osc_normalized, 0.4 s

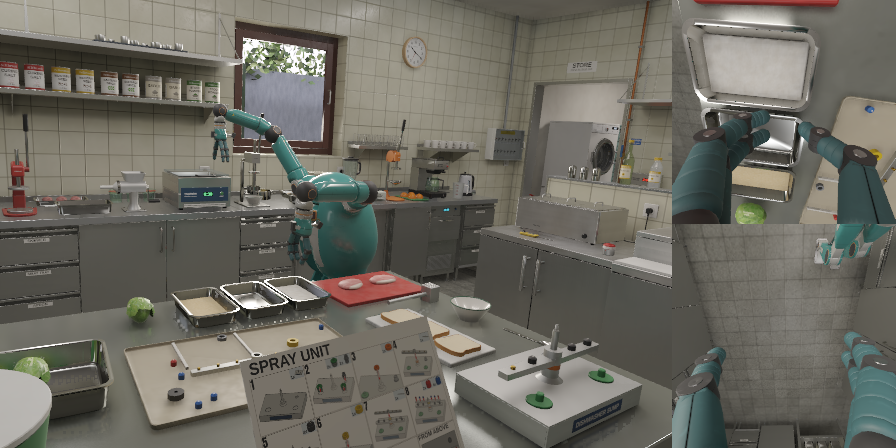R 387 -457 444, 0 0 -100, 0 100 0, 126, tips 0 -75 146, 12 74 147, -12 74 147. L 499 547 183, 3 -8 -100, -1 100 -8, 31, tips 0 24 145, 12 -24 147, -12 -23 147. Base. Camera 1370 2002 640, -56 -80 -19, -82 56 6

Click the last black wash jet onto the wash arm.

[0.000, 0.000, 0.000, 0.000, 0.000, 0.000, -1.00, 0.000, 0.000, 0.000, 0.000, 0.000, 0.000, 0.000, 0.000, 0.000, 0.000, 0.000, 0.000, 0.000, 0.000, 0.000, 0.52, 0.000, 0.000, 0.000, 0.000, 0.000, 0.000, 0.000, 0.000, 0.000, 0.151, -0.056, 0.004]
